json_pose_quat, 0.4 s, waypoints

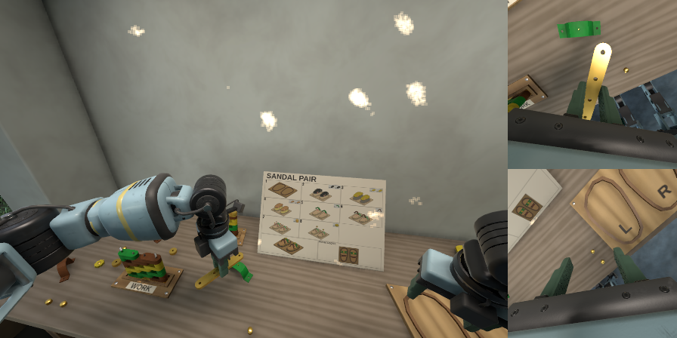R 425 -299 180, 23 -13 -96, -52 -86 -1, 66. L 457 144 141, -4 -4 -100, -64 -76 6, 21. Base. Camera 194 15 548, 89 15 -43, 16 -99 0
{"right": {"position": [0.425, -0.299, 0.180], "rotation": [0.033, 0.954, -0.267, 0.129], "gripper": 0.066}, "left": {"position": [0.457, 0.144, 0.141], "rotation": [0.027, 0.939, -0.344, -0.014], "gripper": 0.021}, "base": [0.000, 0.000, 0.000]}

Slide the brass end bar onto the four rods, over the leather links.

{"left": {"position": [0.453, 0.260, 0.164], "rotation": [0.046, 0.816, -0.575, -0.034], "gripper": 0.000}}
